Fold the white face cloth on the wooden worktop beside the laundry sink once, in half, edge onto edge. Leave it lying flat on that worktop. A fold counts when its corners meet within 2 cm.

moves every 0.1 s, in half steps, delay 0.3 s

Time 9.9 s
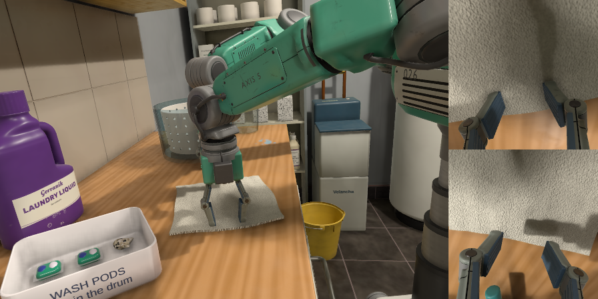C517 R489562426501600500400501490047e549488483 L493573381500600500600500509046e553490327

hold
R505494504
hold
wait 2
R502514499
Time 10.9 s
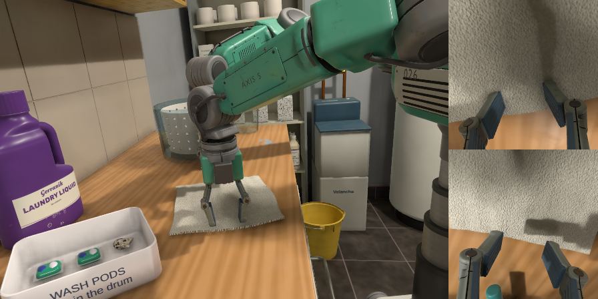C517 R489562426500600500400500491047e549488483 L493573381500600500600500509046e553490327

R504524503
R504510503
hold
hold
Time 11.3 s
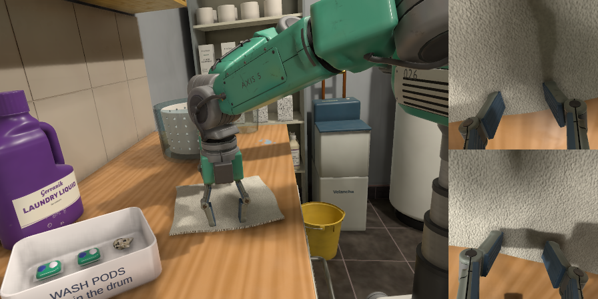C517 R489572425500600499401500490047e548493482 L493573381500600500600500509046e553490327

R501500502502500499494 L499500503500500500495
R501500502500500500490 L499500503500500500490
R499500503500500500490 L498500501
R499500503500500500490 L498500501500500500490
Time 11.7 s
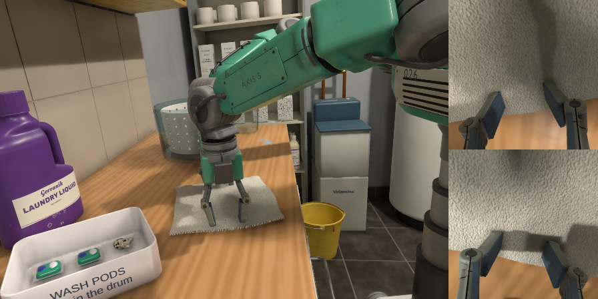C517 R489573425500600499401500490047e548493482 L493573381500600500600500509046e553490327

R499500503500500500490 L499500503500500500490
R499500503500500500490 L499500503498500501490
R499500503500500500490 L499500503498500501493
L498502501500500500490
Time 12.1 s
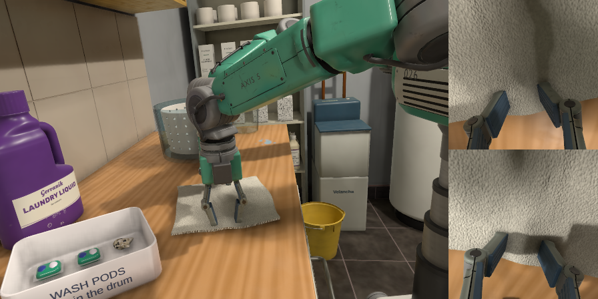C517 R488573425500600500401500490037e548494481 L492573381500600500600500509031e553490327

R498500501 L498502501499500498490
R498500501500500500490 L500502500499500498492
R499500503500500500490 L499502503
R501500502500500500491 L501500502500500500497
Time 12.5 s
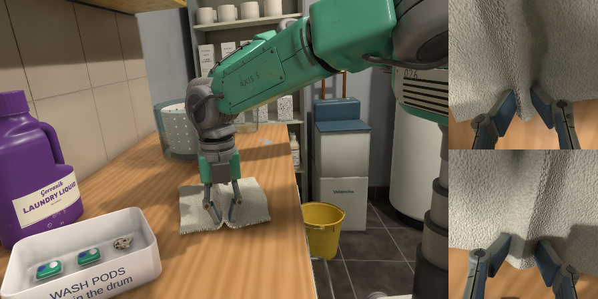C517 R487573425500600500401500490027e548495480 L492573381500600500600500510010e553490328

hold
R502500504500500500497
L502500504
hold
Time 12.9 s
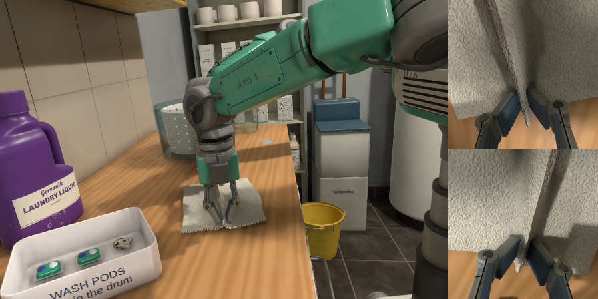C517 R487573425500600500400500490008e548495480 L491573381500600500600500509006e553491328

hold
R495486503501500506500 L496486502498500505500
R485466501499500514500 L485466501499500514500
R473442501496500527500e506462515 L471442497497500529500
R461424503495500541500e511444521 L461426496496500543500
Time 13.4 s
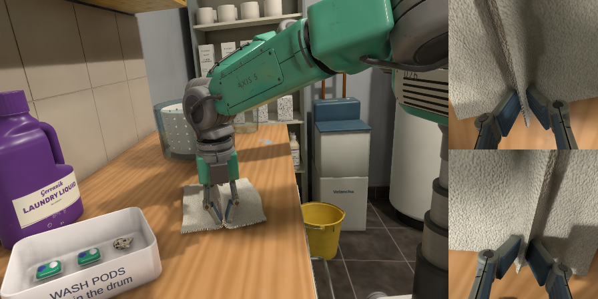C517 R487573425500600500401500490006e548494480 L491573381500600500600500509006e553490328

R455418501495500555500e520428516 L456420494494500553500
R455420501495500562500e529422507 L455420492494498560500e526448488
R463430504494502565500e537420494 L465430494493498563500e527450490
R477444503495502562500e546422471 L478446496493500563500e523458497
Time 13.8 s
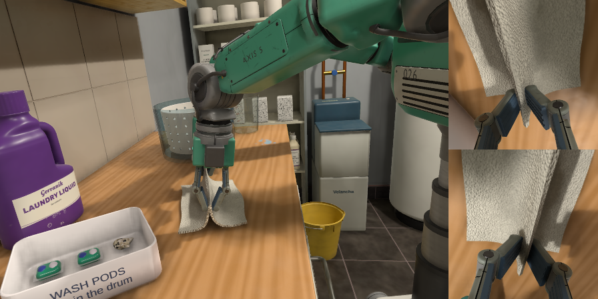C517 R480563424481598498402481490006e550485483 L485562380480598498598520509006e556482327

R498466505495500555500e552432445 L496468497494500556500e514472497
R516490509497500545500e545454444 L515488499495500546500e506492494
R528508510498500535500e524482464 L530508500497500536500
R540526510498502526500e502502487 L542526502498498526500
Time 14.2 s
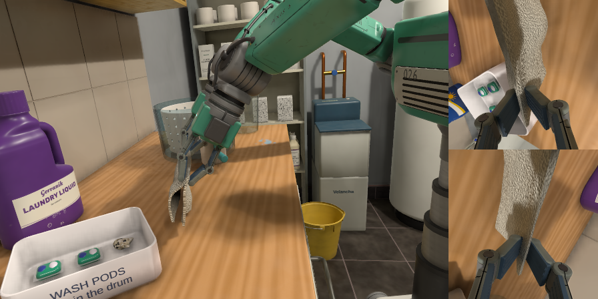C517 R472548424440579494421439492006e559467482 L477548379440580493579561508006e562470325

R551540514498502517500 L553540506498498517500
R559552513 L560552506
R563554512500502504500 L564556504
R563552512 L564554502
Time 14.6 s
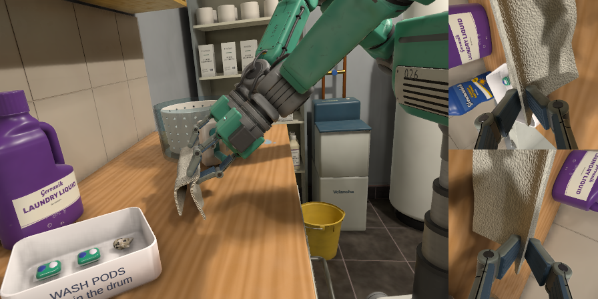C517 R478550424421561492440420494006e565460474 L482550379421560493560580506006e563470323

R562546510 L563546503
R560536511 L561536504e487528500
R559526512e483520514 L559526504
R550516509e479522525 L554518503
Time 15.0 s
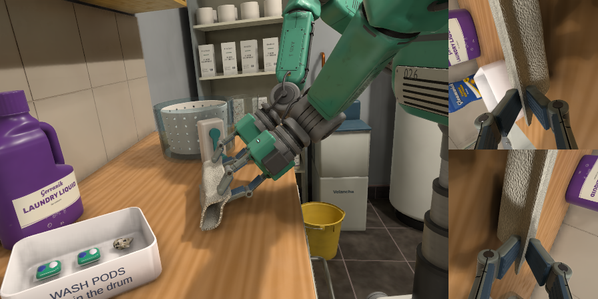C517 R491561426419558491443418494006e563462475 L495561381419557492557582505006e560475323

R540510510 L542510502
R530504509 L530504500
R519500506 L520502499
L511500499
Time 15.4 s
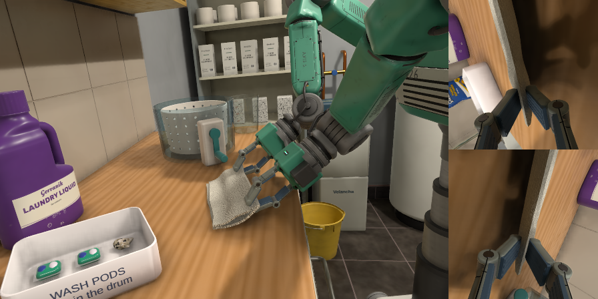C517 R503567427419558491443418494006e561465477 L507567382419558492557582505006e558479324

hold
R501500506
hold
R501498506500500500514 L504498498498500501514
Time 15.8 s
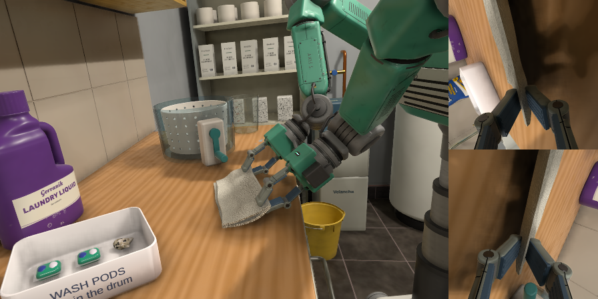C517 R507568427419557491443418494006e561465477 L512568382419558492557582506006e557480325

hold
L502500499500498500500
hold
hold
